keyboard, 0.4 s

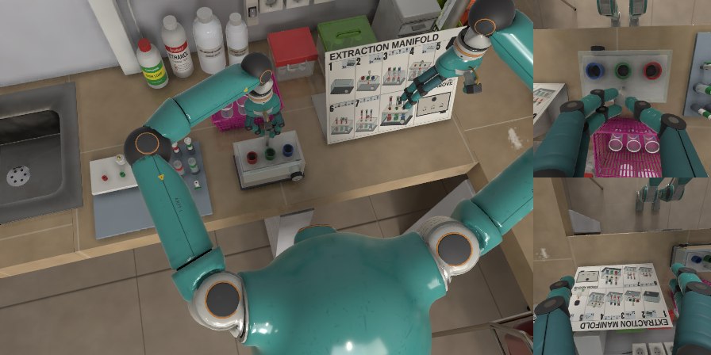R 389 770 538, -1 100 0, -97 -1 -23, 126, tips 0 -75 146, 12 74 147, -12 74 147. L 4 972 557, 9 99 -11, -98 7 -18, 5, tips 0 12 145, 12 -13 147, -12 -7 145. Base. Camera 1156, 0 92 40, 100 -1 0

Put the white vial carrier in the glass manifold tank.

L> f21 e1 x5 index 0 1 -1
